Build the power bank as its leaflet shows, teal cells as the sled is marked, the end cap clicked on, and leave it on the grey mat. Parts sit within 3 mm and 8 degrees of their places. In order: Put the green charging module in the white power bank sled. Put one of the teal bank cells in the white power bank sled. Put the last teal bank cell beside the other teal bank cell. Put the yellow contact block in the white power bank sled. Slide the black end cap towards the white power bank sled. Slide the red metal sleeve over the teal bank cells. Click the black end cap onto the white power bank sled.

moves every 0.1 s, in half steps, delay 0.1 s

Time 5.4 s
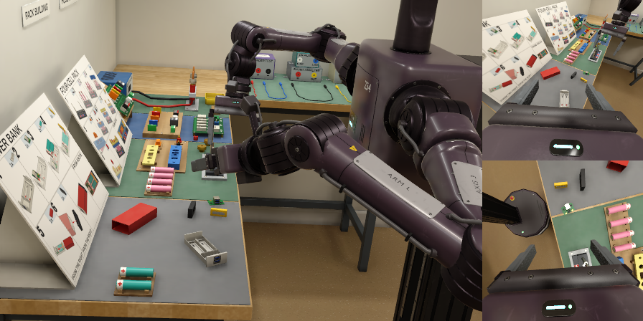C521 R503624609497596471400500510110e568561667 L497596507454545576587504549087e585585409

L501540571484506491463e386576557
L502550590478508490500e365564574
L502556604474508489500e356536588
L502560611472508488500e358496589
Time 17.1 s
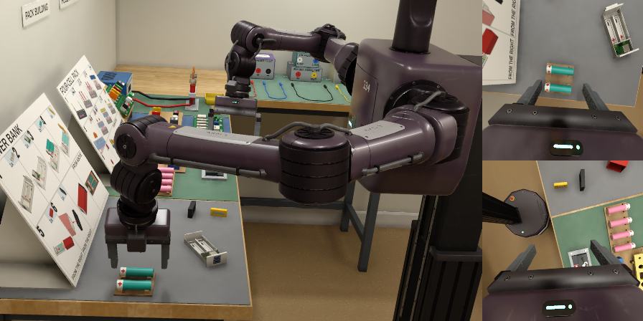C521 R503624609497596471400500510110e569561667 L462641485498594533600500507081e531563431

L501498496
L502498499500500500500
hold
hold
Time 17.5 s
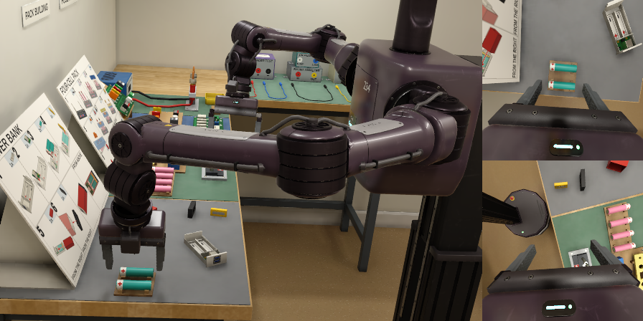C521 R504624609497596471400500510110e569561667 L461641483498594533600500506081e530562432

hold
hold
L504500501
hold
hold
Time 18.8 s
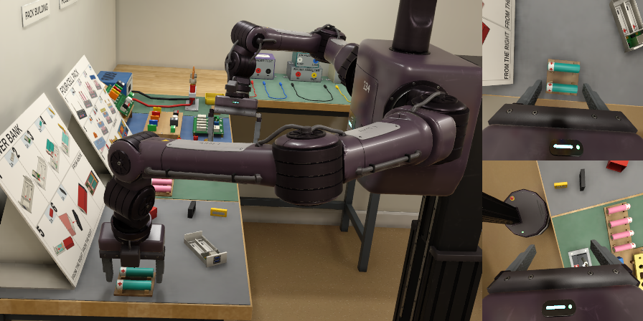C521 R503624609497596471400500510110e569561667 L461649484498594533600500506081e530565433

hold
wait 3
L501498496
hold
L502498499
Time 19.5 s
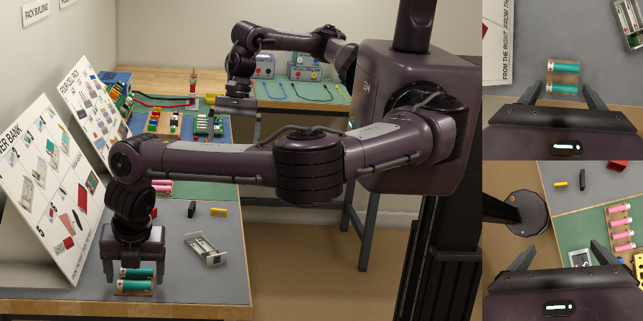C521 R503624609497596471400500510110e569561667 L461649484498594533600500506081e530566433

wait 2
L502498499500500500460
L502498499500500500460
L502500499500500500460
L502500499500500500460
L502500499500500500460
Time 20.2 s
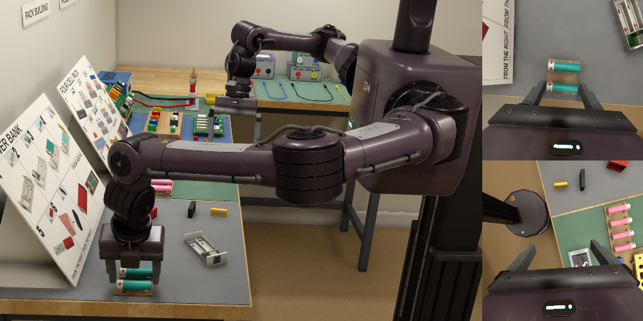C521 R503624609497596471400500510110e569561667 L461649483498594533600500506065e530566433

L502500499500500500490
L502498499500500500490
L502490499500500500490
L504478501
L505462504502494501500
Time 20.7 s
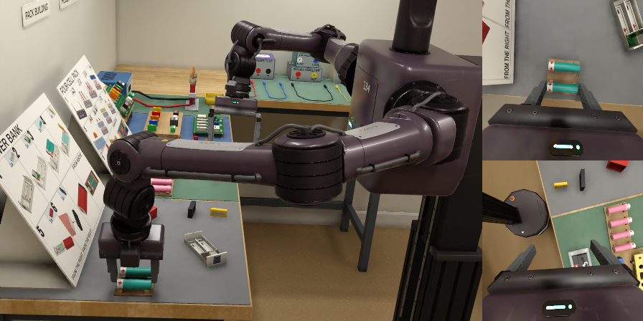C521 R503624609497596471400500510110e569561667 L461648483498594533600500506064e530565433

L509456511502484501500
L519468528500460500500
L527486543498436499500
L533496553499422502500
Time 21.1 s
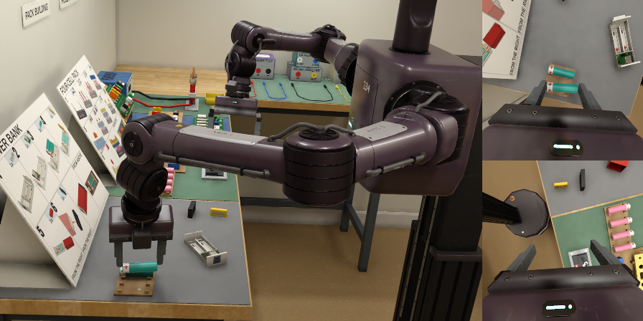C521 R503624609497596471400500510110e569561667 L463641488491594532596500528064e533564429

L536498556499416502500
L538498557500412500500
L540498557500412500500
L540500555500412500500e460506547
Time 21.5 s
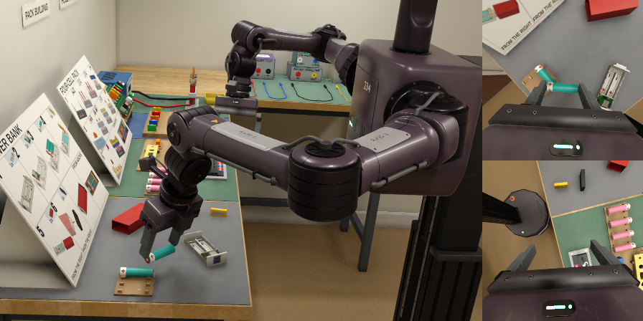C521 R504624609497596471400500510110e568561667 L471640500473594519561501580064e535568428

L541500553500412500500e447498568
L541498553500414500500e441482585
Re496498499 L542498551500418500500e441458600
L543506547500420500500e447436612
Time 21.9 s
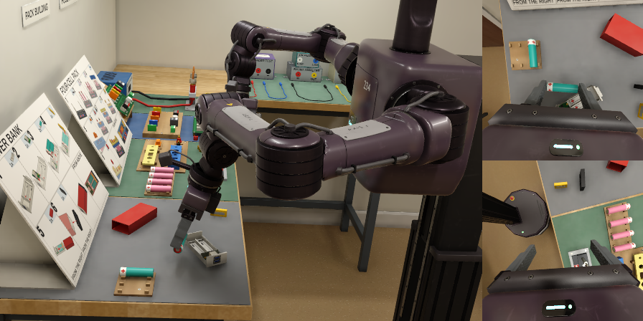C521 R503624609497596471400500510110e568561667 L479640513467594499501501600064e524567441

L541514545498420499500e459430623
L531512532498438499500e475446601
L520508518500464500500e490470557
L511506505502484501500e497486526
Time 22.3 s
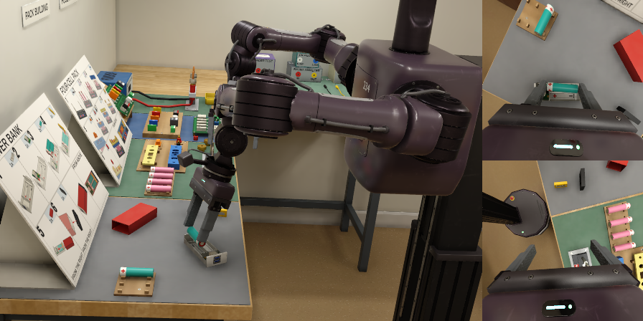C521 R503624610497596471400500510110e568561667 L486643522471594482453502588064e515554465

L504502499502494501500
hold
hold
hold
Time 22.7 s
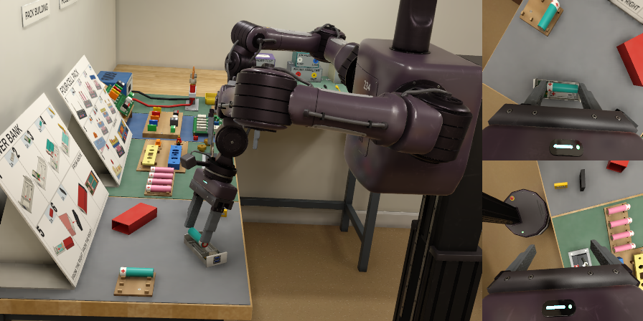C521 R503624609497596471400500510110e568561667 L487644522472594481448502586064e515552468

hold
hold
hold
hold
hold
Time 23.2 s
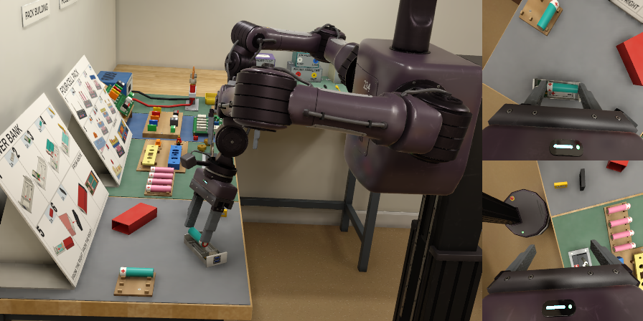C521 R503624609497596471400500510110e568561667 L487644522472594481449502586064e515552468

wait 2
L503500497e501490504
L503504497e501484511
L503508497e501488513
L502512499e500494508
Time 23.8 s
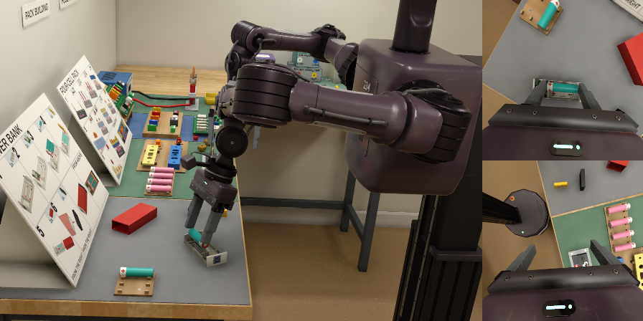C521 R503624609497596471400500510110e568561667 L487644522472594481449502586064e515550468

L502516499e499496510
L501518498e499496510
L501516498e499498510
L503510497e500494515
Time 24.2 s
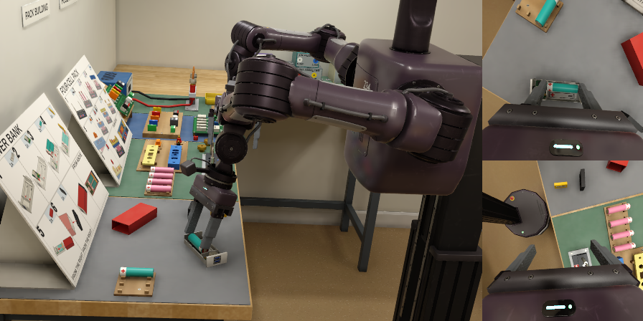C521 R503624609497596471400500510110e568561667 L487648522472594482449502586064e515549470

L502504499e501490511
Le500494506
hold
hold
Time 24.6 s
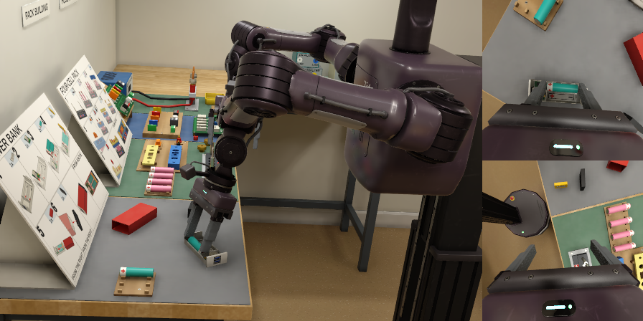C521 R503624609497596471400500510110e568561667 L487649522472594481449502586064e515547472

hold
L503500497500500500510
L503500497500500500503
L502498499
L502492499e502488507
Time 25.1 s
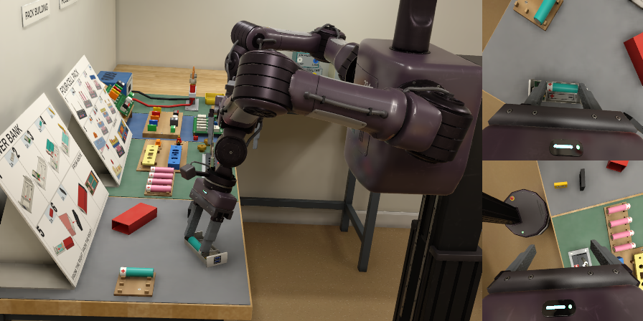C521 R503624609497596471400500510110e568561667 L487649522472594481449502586069e515547472

L501482498e506472510
L501472498e508466509
L497474495500510500515
L489484487500526500500
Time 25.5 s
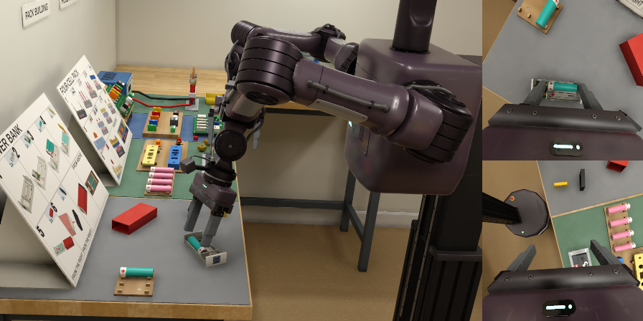C521 R503624609497596471400500510110e568561667 L487645522472594482450502586067e516542473

L478492475502544501500
L466494467502564501500
L463494462502578501500
L463494462502582501500
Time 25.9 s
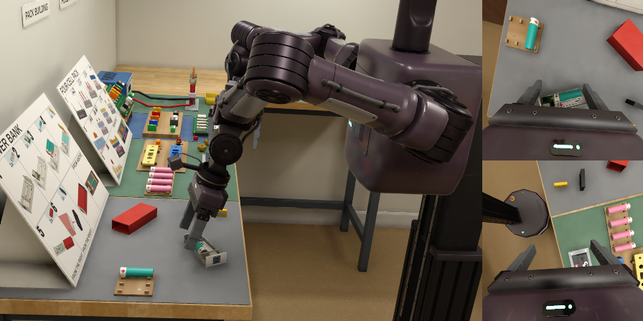C521 R503624609497596471400500510110e568561667 L481644517467594494486501599082e519538463

L465496463500582500500e530510417
L465496463500584500500e529530419
L465496463500584500500e527526435
L463494461502584501500e521522456
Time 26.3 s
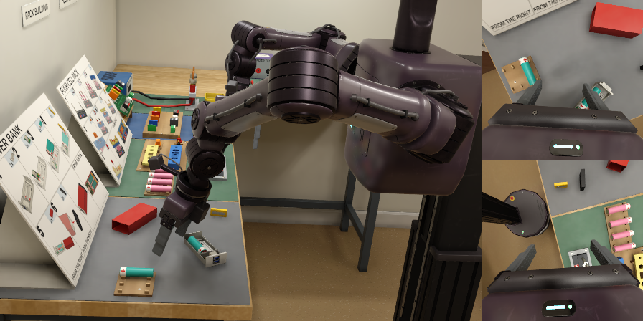C521 R503624609497596471400500510110e568561667 L473643509471594515547501588082e526540444

L465494461502584501500e511518474
L470496460500584500500e501522488
L470496460500580500500e490520506
L472496461500576500500e482516520
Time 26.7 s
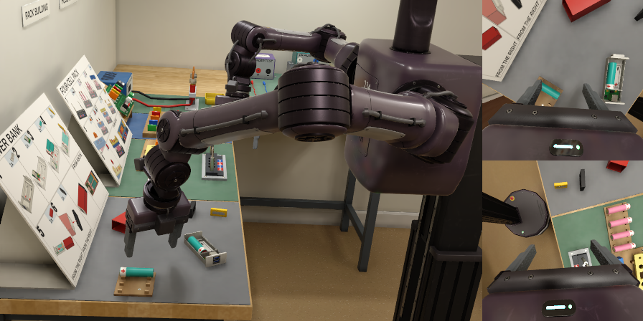C521 R503624609497596471400500510110e569561667 L465642500486594530590500544082e530544437

L478494469500562500500e480506528
L489496480500538500500
L496498491499518502500
hold
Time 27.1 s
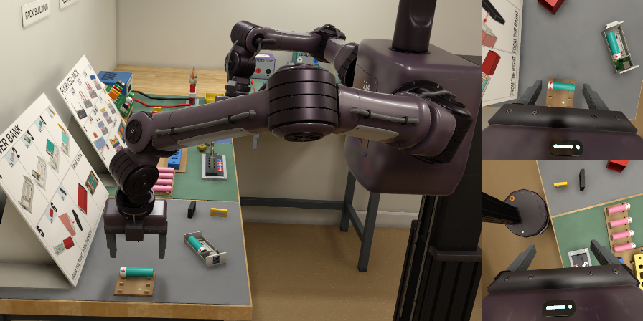C521 R503624609497596471400500510110e569561667 L460642495498594533600500507082e527545441

hold
hold
hold
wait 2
L502500499
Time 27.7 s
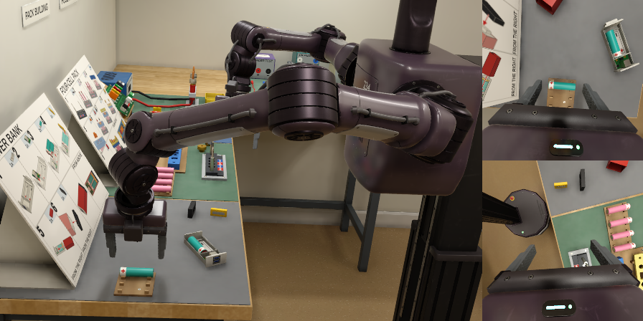C521 R503624609497596471400500510110e569561667 L460642495498594533600500506082e526545441

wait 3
L502514499
L504530499
L505532497
L503524497
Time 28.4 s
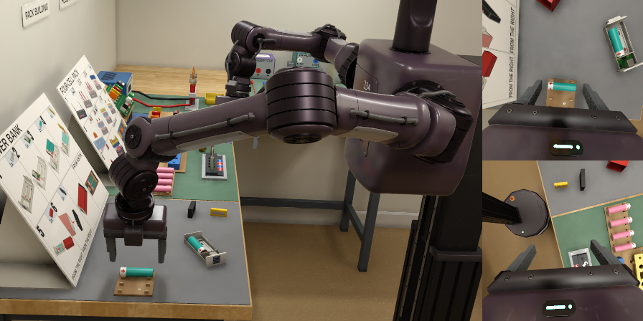C521 R503624609497596471400500510110e569561667 L460645495498594533600500506082e526547441

L502514499e492524506
L502508499e496520501
Le498512501
hold
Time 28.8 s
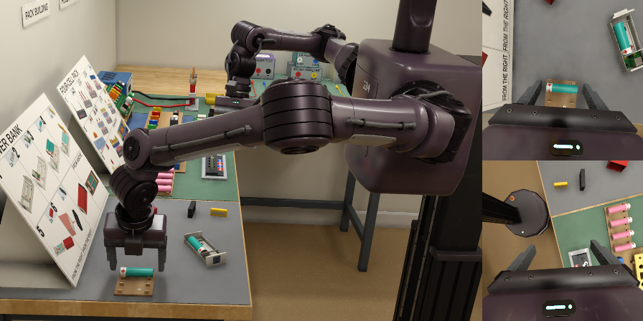C521 R503624609497596471400500510110e569561667 L460649495498594533600500506082e525551441

hold
hold
hold
L502500499501500498460
L502500499501500498460
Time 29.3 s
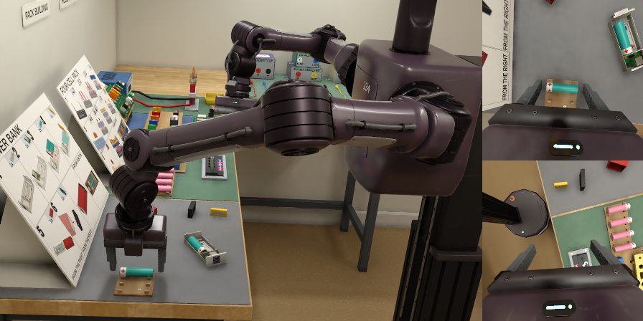C521 R503624609497596471400500510110e569562667 L460649494498594533600500506082e525551441

L502498499500500500460
L502498499
hold
L504498499500500500460
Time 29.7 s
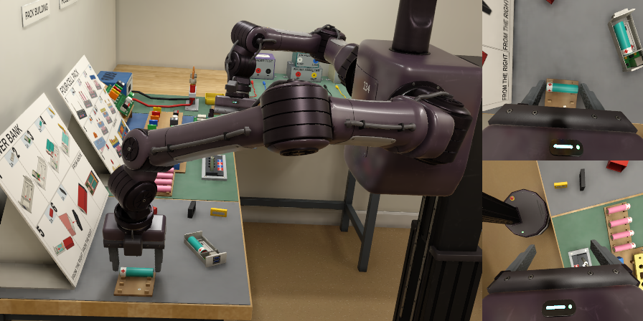C521 R503624609497596471400500510110e569561667 L460649494498594533600500506065e525551441

L502498499500500500490
L502498499500500500490
L502498499500500500490
L502490499
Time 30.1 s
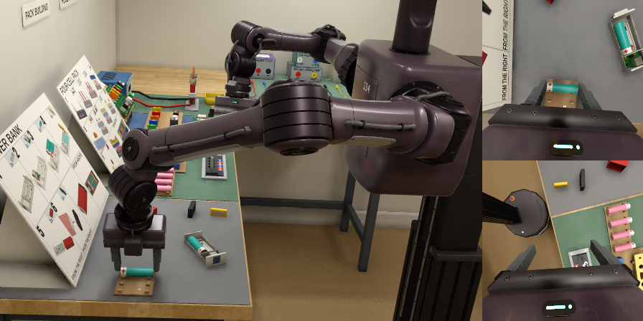C521 R503624609497596471400500510110e569561667 L460649495499594533600500506064e525551441

L502476499
L506462502502494501500
L510456507502484501500
L523468521500460500500
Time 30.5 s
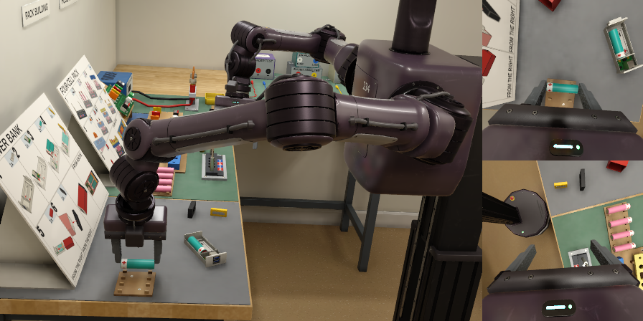C521 R503624609497596471400500510110e569562667 L461643495497594533600500509064e526549440

L534486535498438499500
L540496541498422499500
L544498544499416502500
L546498542499414502500
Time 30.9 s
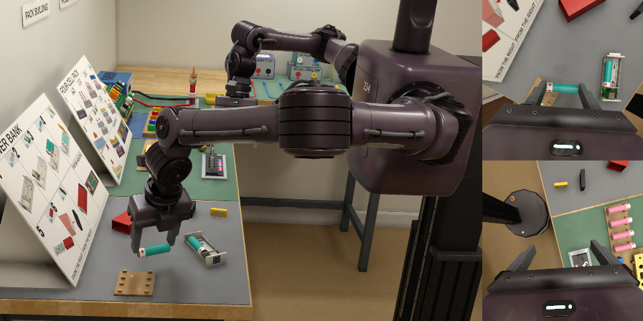C521 R503624609497596471400500510110e569562667 L468641503482595527583500555064e530550434

L546498542500412500500e477502529
L548500543500412500500e465498550
L548500543500412500500e458500567
L549498541498412499500
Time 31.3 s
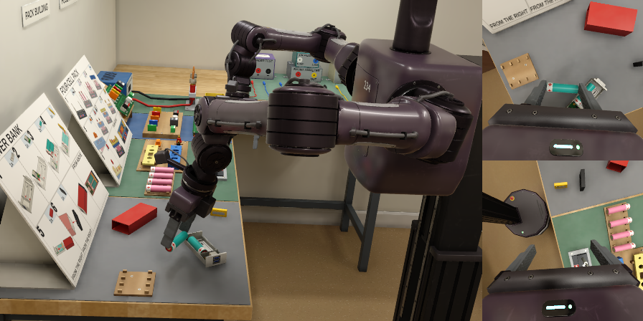C521 R503624609497596471400500510110e568561667 L478641513469594510532501595064e527551439

L551500541498412499500e454490605
L551508539500414500500e464466621
L548516535500422500500e478456621
L535514522500444500500e492464593
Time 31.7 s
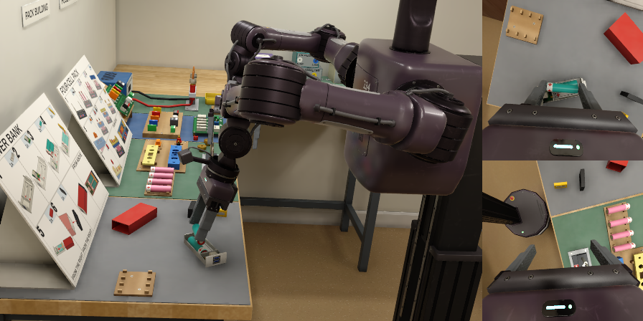C521 R503624609497596471400500510110e568561667 L488642522469594489469501595064e517547460

L520510512500468500500e499478556
Le501488525
L503500497500496500500
hold
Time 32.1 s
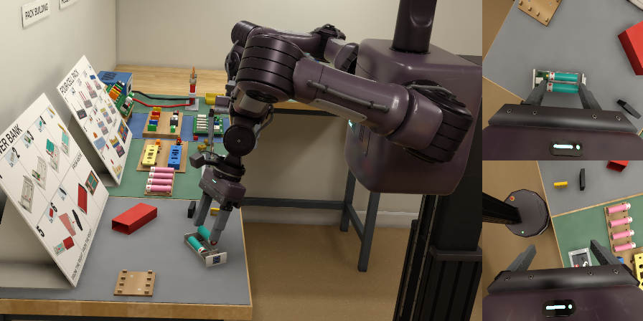C521 R503624609497596471400500510110e568561667 L492644525472594482450502587064e516542474

hold
hold
hold
hold
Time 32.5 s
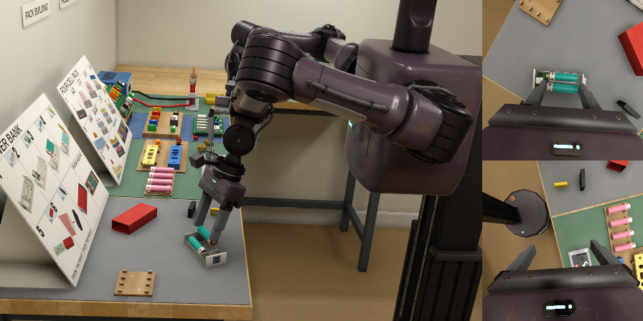C521 R503624609497596471400500510110e568561667 L492644525472594482450502586064e516541474

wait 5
L502500499e502492507
L502504499502498501500e503486511
L503508497e502490513
L502512499
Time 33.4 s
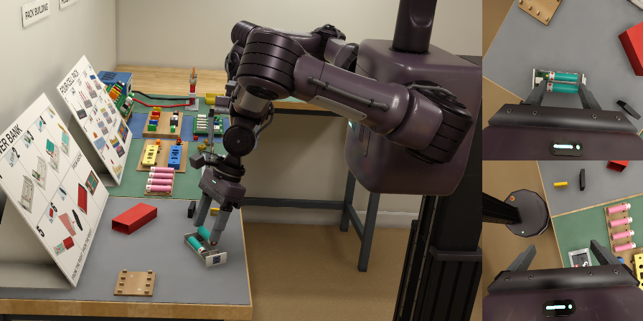C521 R503624609497596471400500510110e568561667 L492645525473594482449502586064e517540475

L503516497
L502518499
L501516498
L502510499
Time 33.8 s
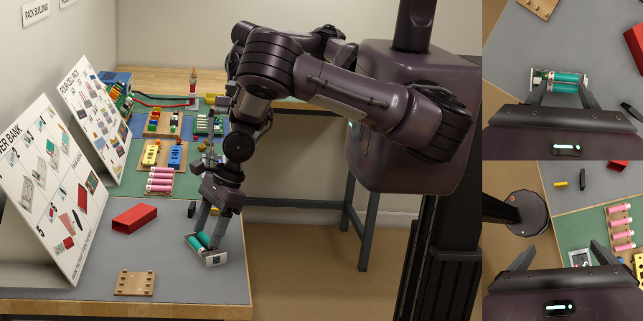C521 R503624609497596471400500510110e568561667 L492648525473594482449501586064e516541477

L502504499
hold
L503500497
hold
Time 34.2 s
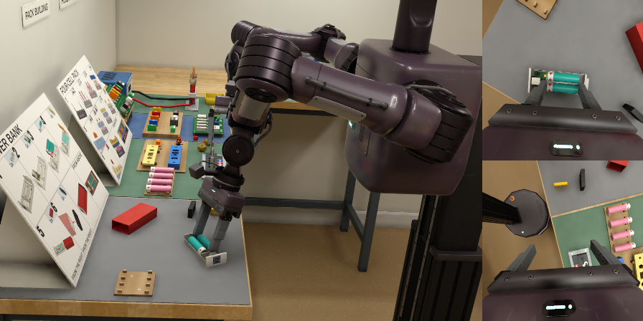C521 R503624609497596471400500510110e568561667 L492650525472594482449501586064e516542477

hold
L502500499500500500510
L502500499500500500503
R502500494500500500460 L502496499
R502504486500500500460 L502490499
R500512465500500500460 L501480496
R493524438 L504474495500502500500
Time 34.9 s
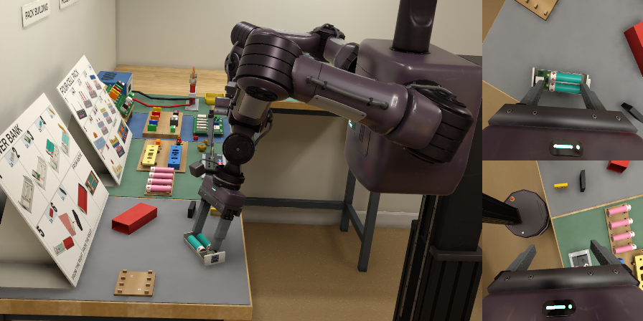C521 R503625607497596471400500510110e568561667 L492649525473594482449502586070e516541477

R489534416 L503474490499516502460
R488538403502500501460e422464476 L506482479499536502460
R490540397500500500471 L511492468499556504471
R488540397499502502500 L516494459501572504500e525474418
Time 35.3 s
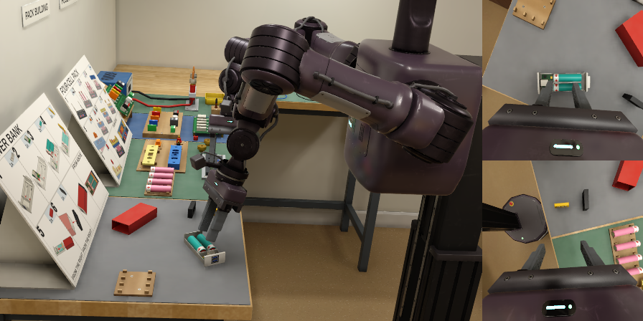C521 R501633589498596472400501510070e555555663 L492644522469594487466502594031e518537472

R489540399 L519496454503582505500e538476396
R489536407499500502500 L521496454502586507500e550484383
R491526429 L523496455503586505500e561496380
R496514457 L523496457503586505500e571506381
